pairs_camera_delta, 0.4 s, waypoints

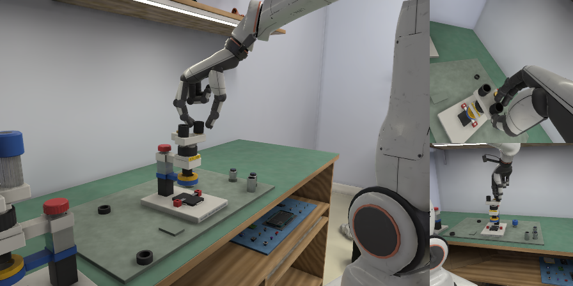R -40 -60 809, -6 96 26, -99 -9 13, 30, tips 21 41 176, 34 92 178, 9 93 178, -14 57 93, -30 56 84. Base. Camera 359, 1 -98 -21

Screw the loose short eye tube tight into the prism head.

position x=-2 y=+0 z=+1 rotation rx=+1.6 ry=-36.3 rz=-9.4 grip=-6 thumb thumb_x=+1 thumb_y=+4 thumb_z=+0 index index_x=+0 index_y=-5 index_z=+0 middle middle_x=+0 middle_y=-5 middle_z=+0 ring ring_x=+0 ring_y=+0 ring_z=+0 little little_x=+0 little_y=+0 little_z=+0 | base forward=+0 left=+0 turn_left=+0.0
